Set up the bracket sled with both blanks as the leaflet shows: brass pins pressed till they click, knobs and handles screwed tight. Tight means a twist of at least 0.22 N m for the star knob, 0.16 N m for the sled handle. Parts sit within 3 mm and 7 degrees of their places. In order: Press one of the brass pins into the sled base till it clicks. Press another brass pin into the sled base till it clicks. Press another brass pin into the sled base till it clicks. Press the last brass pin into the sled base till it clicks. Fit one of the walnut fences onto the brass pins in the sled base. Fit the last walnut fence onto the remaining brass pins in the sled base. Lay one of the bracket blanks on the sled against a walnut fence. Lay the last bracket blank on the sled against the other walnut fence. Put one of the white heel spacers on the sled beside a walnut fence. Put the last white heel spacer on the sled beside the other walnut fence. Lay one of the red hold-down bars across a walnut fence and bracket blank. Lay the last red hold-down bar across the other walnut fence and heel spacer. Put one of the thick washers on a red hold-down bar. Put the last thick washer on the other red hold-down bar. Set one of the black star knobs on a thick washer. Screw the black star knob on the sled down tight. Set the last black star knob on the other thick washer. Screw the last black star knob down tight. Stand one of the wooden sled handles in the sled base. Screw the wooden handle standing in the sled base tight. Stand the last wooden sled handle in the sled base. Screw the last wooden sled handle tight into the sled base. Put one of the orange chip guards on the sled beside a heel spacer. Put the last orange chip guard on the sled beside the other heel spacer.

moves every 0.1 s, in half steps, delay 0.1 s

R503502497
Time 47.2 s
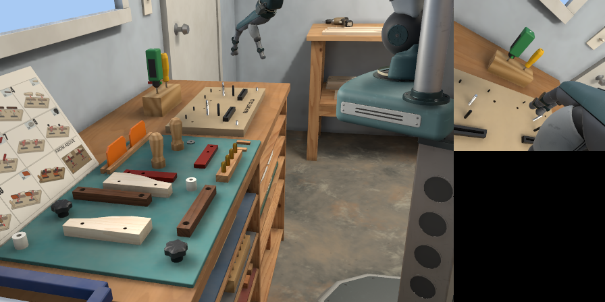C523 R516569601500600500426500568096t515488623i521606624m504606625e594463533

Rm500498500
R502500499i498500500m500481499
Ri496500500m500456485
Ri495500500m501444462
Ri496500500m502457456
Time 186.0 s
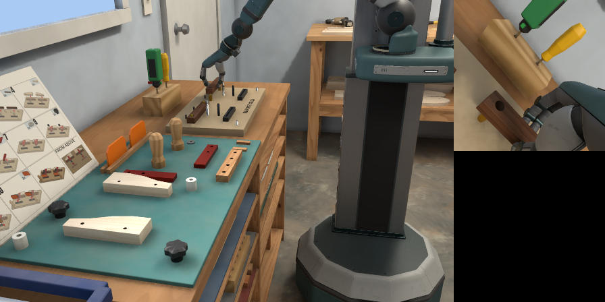C523 R485607652502599511402500520020t515529624i523564625m505564625e569490624

R500508500
R502510501
R502510499
R500510500
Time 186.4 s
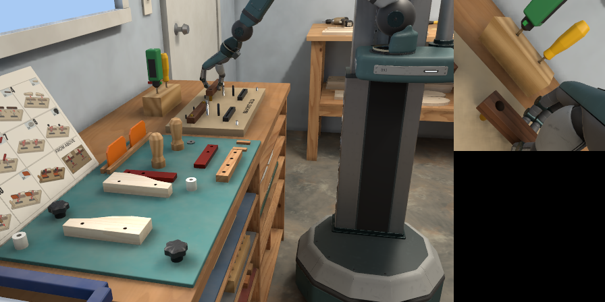C523 R485609652502599511402500520020t515529624i523564625m505564625e569491624

R500510500
R501508502
R500508500
R500508500501500502500
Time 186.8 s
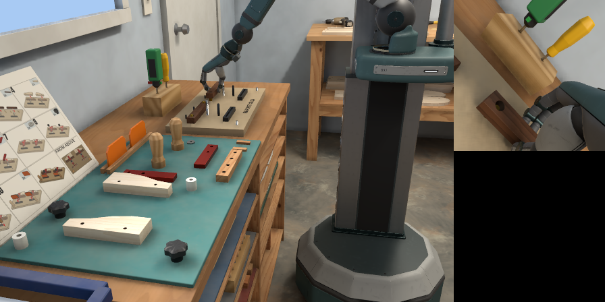C523 R485612652502599511402500520020t515529624i523564625m505564625e568492625

R500510500
R502510499
R502510499
R500506500
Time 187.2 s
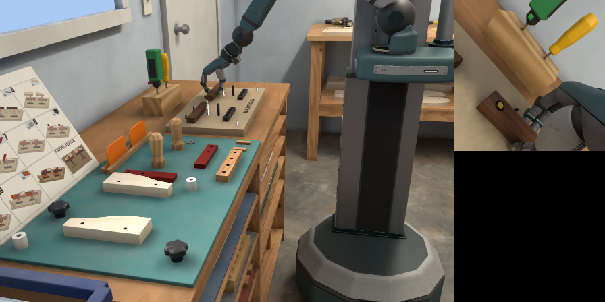C523 R485614652501599511402499520020t515529624i523564625m505564625e567493625

hold
hold
Rt501523492i498487495m500489495
Rt500508498i499495499m500496499
Rt500499500i500501500m500501500
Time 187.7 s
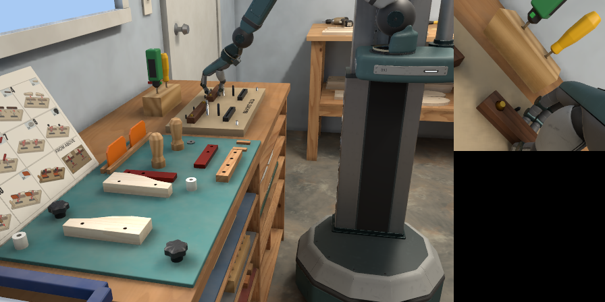C523 R485615652501599511402499520020t515529624i523564625m505564625e566494625

Rt500497500i500503500m500503500
Rt500496500i500505500m500505500
Rt500492500i501508500m500509500
Rt500494500m501506500
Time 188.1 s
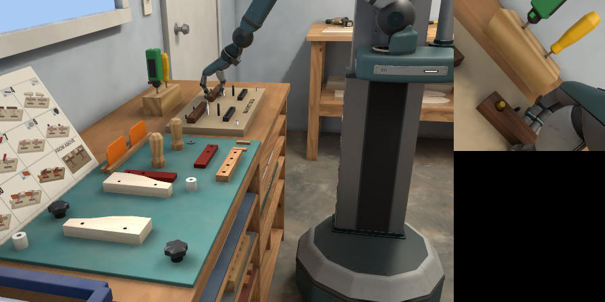C523 R485614652501599511402499520026t515526624i523567625m505567625e566494625

Ri501503500
Rt500499500
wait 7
R500498500
R500486500
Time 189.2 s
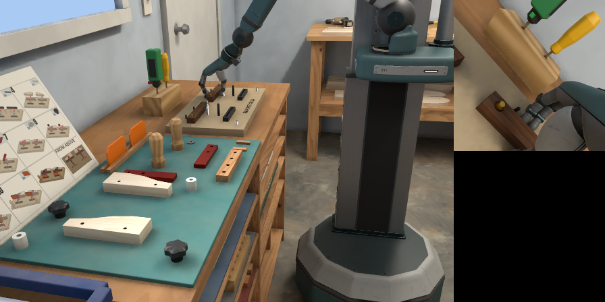C523 R485614652501599511402499520038t515520624i524573625m506573625e566494625

R500474500
R502468499
R502468499
R500478500
